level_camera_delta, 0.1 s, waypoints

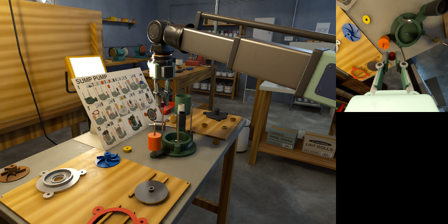R -17 211 730, 1 100 1, 88 -1 48, 16. Base. Camera 406, 1 32 95, 100 -2 0

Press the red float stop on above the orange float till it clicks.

R476536476500499500484 B501500500
